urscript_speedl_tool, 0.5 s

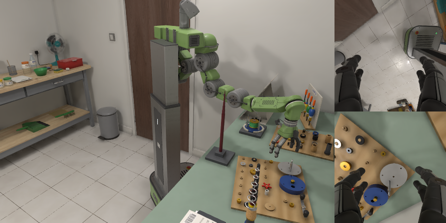R 574 710 1057, -1 100 2, 94 0 34, 112, tips 19 -64 147, 18 64 147, -18 64 147, -18 -64 147. L -76 697 2071, 0 100 0, 39 0 -92, 126, tips 18 74 147, 18 -74 147, -18 -74 147, -18 74 147. Base. Camera 820, -1 41 91, 100 3 0

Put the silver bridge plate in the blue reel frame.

speedl(in_tool([-0.060, 0.020, 0.084, 0.00, 0.00, 0.19]), a=5) # right
rq_move(27) # right
set_thumb([0.000, 0.000, 0.000]) # right
set_index([0.000, 0.000, 0.000]) # right
set_middle([0.000, 0.000, 0.000]) # right
set_ring([0.000, 0.000, 0.000]) # right
speedl(in_tool([0.000, -0.001, 0.000, 0.00, 0.00, 0.00]), a=5) # left
rq_move(0) # left
set_thumb([0.000, 0.000, 0.000]) # left
set_index([0.000, 0.000, 0.000]) # left
set_middle([0.000, 0.000, 0.000]) # left
set_ring([0.000, 0.000, 0.000]) # left
set_base([0.000, 0.000, 0.000])
